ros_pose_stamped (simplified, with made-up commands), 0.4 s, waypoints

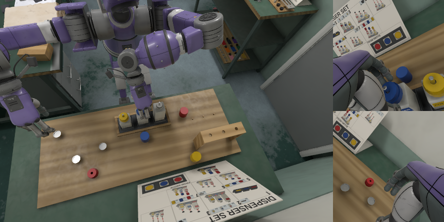R 486 -317 239, 0 0 -100, 99 17 0, 51, tips 14 14 124, 24 79 125, 7 80 125, -10 40 66. L 465 -2 139, -1 0 -100, -98 -21 1, 46, tips 15 -16 124, 24 -77 125, 6 -77 125, -10 -40 66. Base. Camera 767 -14 766, -39 17 -90, 26 96 7
right_pose: {position: {x: 0.4865, y: -0.3172, z: 0.2391}, orientation: {x: -0.645, y: -0.764, z: -0.001, w: 0.000}}
right_gripper: {position: 0.0507}
right_thumb: {thumb_x: 0.0144, thumb_y: 0.0139, thumb_z: 0.1242}
right_index: {index_x: 0.0242, index_y: 0.0794, index_z: 0.1254}
right_middle: {middle_x: 0.0068, middle_y: 0.0796, middle_z: 0.1250}
right_ring: {ring_x: -0.0098, ring_y: 0.0404, ring_z: 0.0655}
left_pose: {position: {x: 0.4653, y: -0.0017, z: 0.1389}, orientation: {x: 0.778, y: -0.628, z: -0.001, w: 0.004}}
left_gripper: {position: 0.0460}
left_thumb: {thumb_x: 0.0152, thumb_y: -0.0163, thumb_z: 0.1241}
left_index: {index_x: 0.0242, index_y: -0.0773, index_z: 0.1254}
left_middle: {middle_x: 0.0061, middle_y: -0.0773, middle_z: 0.1255}
left_ring: {ring_x: -0.0098, ring_y: -0.0404, ring_z: 0.0662}
base: {forward: 0.0000, left: 0.0000, turn_left: 0.000}

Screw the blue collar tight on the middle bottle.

right_pose: {position: {x: 0.4865, y: -0.3171, z: 0.2393}, orientation: {x: -0.645, y: -0.765, z: -0.001, w: 0.001}}
right_gripper: {position: 0.0509}
right_thumb: {thumb_x: 0.0140, thumb_y: 0.0131, thumb_z: 0.1242}
right_index: {index_x: 0.0242, index_y: 0.0795, index_z: 0.1254}
right_ring: {ring_x: -0.0098, ring_y: 0.0403, ring_z: 0.0652}
left_pose: {position: {x: 0.4652, y: -0.0016, z: 0.1393}, orientation: {x: 0.906, y: -0.423, z: -0.001, w: -0.001}}
left_gripper: {position: 0.0463}
left_thumb: {thumb_x: 0.0152, thumb_y: -0.0154, thumb_z: 0.1246}
left_middle: {middle_x: 0.0061, middle_y: -0.0771, middle_z: 0.1254}
left_ring: {ring_x: -0.0098, ring_y: -0.0407, ring_z: 0.0658}
base: {forward: 0.0000, left: 0.0001, turn_left: 0.000}
